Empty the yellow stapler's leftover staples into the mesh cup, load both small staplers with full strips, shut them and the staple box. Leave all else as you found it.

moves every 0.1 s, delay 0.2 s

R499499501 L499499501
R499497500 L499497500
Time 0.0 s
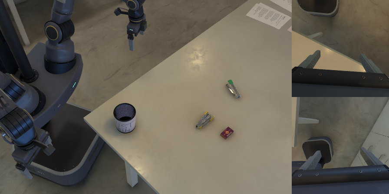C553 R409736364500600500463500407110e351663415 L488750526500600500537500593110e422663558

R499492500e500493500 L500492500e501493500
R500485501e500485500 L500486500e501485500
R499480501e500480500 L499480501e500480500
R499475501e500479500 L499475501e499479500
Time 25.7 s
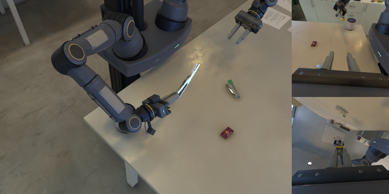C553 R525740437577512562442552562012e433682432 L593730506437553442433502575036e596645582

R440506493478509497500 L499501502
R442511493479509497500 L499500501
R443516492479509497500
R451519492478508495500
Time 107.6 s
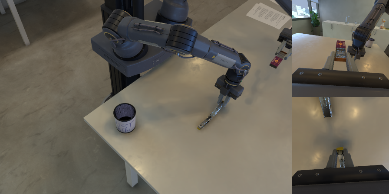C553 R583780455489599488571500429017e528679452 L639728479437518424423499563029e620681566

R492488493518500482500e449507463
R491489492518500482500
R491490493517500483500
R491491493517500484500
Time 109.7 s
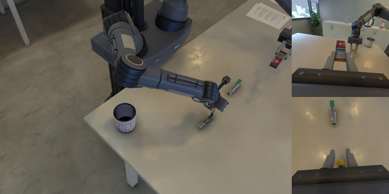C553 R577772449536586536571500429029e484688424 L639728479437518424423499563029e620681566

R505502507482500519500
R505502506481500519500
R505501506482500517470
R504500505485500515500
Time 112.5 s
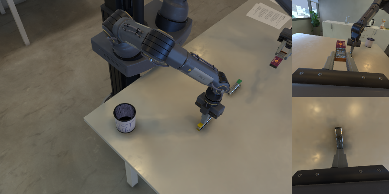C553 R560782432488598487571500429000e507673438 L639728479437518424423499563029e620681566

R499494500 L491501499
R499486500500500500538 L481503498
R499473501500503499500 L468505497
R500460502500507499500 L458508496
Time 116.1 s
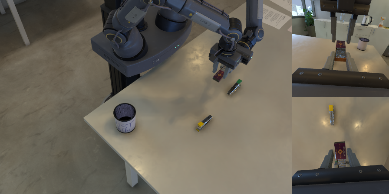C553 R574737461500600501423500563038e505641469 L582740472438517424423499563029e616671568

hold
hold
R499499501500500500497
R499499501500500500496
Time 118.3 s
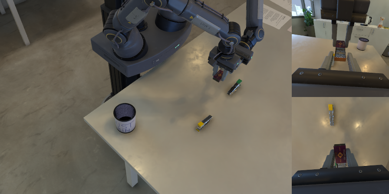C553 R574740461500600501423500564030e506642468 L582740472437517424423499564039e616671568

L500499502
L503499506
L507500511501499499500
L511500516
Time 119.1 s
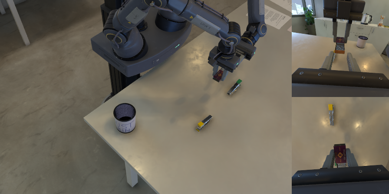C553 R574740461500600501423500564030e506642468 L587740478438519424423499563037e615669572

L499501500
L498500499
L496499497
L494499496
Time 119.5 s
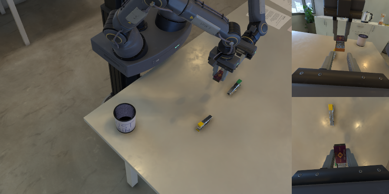C553 R574741461500600501423500564030e506642468 L588741479438521424423499563031e614668573

L492500493
L490500490
L488499487
L487499486
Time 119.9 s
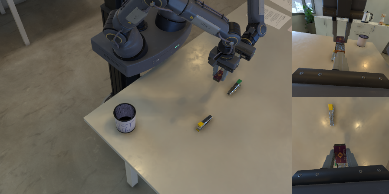C553 R574741461500600501423500564030e506642468 L586741476438521424423499563000e614668571

L487499487
L489500488
L491500490
L493499493
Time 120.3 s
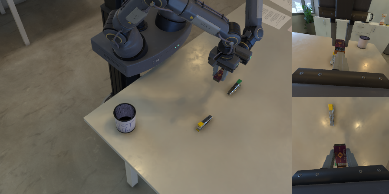C553 R574741461500600501423500563030e506642468 L581741470438521424423499563000e615670567

L495499496
L496499497
hold
L497499499
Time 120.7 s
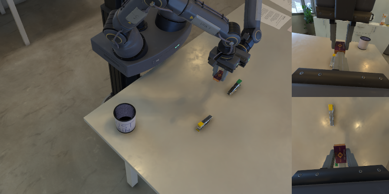C553 R574741461500600501423500564030e506642468 L579741468438521424423499563000e615671565

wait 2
L501499503
R500499501500499499500 L504499507
R501500496500494500500 L511498514
R502501489500488500500 L516497521500500500540
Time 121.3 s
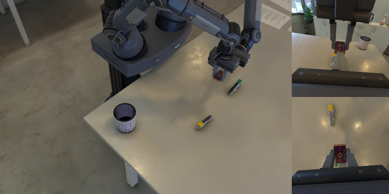C553 R574741461500600501423500563030e506642468 L579741468438521424423499563000e615671565

R505504480500477500500 L520493526500500500540
R507507474500466500500 L522488527500500500540
R507510473500461500500 L524485529500500500540
R507511475500459499500 L523483529500501500540
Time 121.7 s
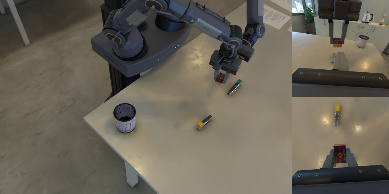C553 R575742456500600501412500547030e507644465 L585740476438521424422499563000e614667571

R506513477499458499500e504521477 L519484525500501500534
R506514478499458499500 L515488519500500500500
R506516478500457499500 L508493512
R505517480500457500500 L503496505
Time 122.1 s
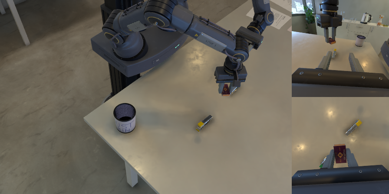C553 R579747445500600501401500487030e509653456 L596733489438522425423499563055e610661579

R504517482499458500500
R504518482499457499500 L499499500
R504519483500458499500
R504519484500458500500
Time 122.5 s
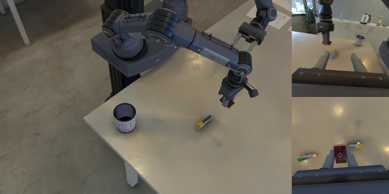C553 R582754436500600501429500430030e512662448 L598731492438522424422499563060e609659581

R504521485499457500500
R504522486499458499500e504528487
R503525487500457499500
R502527488500458500500
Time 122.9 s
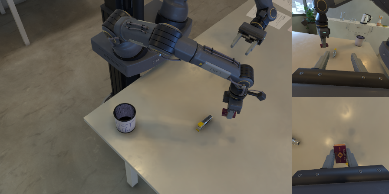C553 R584763429500600500486500401030e514673442 L598731492438522424423499563060e609659581

R502529491499461500500
R502531493499464499500
R501529496500475499500
R500526498500485500500
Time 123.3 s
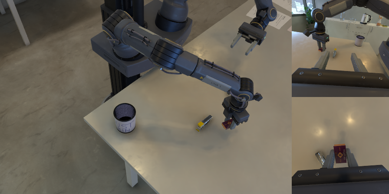C553 R586776424499600500547500412030e516685438 L598731492438522424423499563060e609660581

R499519499499493500500
R499513500
R499507501
R499503500
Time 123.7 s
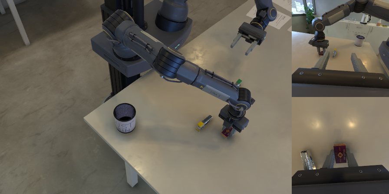C553 R586787422500600500568500427030e518693437 L598731492438522424423499563060e609660581

hold
hold
R498500500500500500524
hold
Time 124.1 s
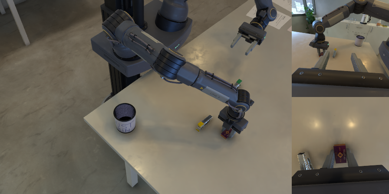C553 R586789422500600500569500427030e518694437 L598731492438521424423499563060e609660581

hold
R499500501
hold
hold
R499498500
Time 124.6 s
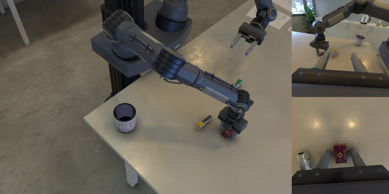C553 R586789422500600500569500427054e518694437 L598731492438521424423499563060e609660581

R499493500
R499486500
R499475501
R499465501e493484499
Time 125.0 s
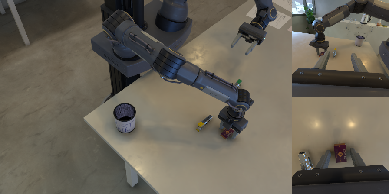C553 R586787422500600499569500427054e518694437 L598731492438521424423499563060e609660581

R499459500
R499458500
R500458501
R499463500
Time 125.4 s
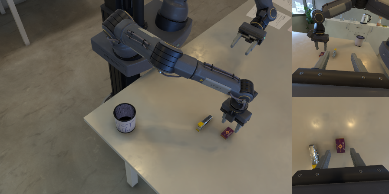C553 R586772422500600499568500427054e515686437 L598731492438521424423499563060e609659581

R499470500
R499481501
R499492501
hold
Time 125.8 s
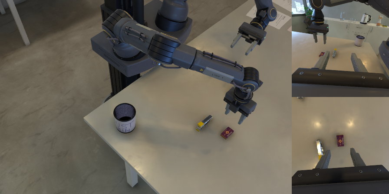C553 R586758422500600499569500427054e513678439 L598731492438521424423499563060e609659581

R499499500
hold
hold
hold
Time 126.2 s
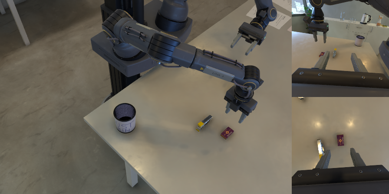C553 R586757423500600500569500427054e512677439 L598731492438521424423499563060e609659581

hold
hold
hold
hold
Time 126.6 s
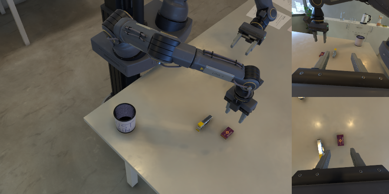C553 R586757423500600500569500427054e512677439 L598731492438521424423499563060e609659581

done
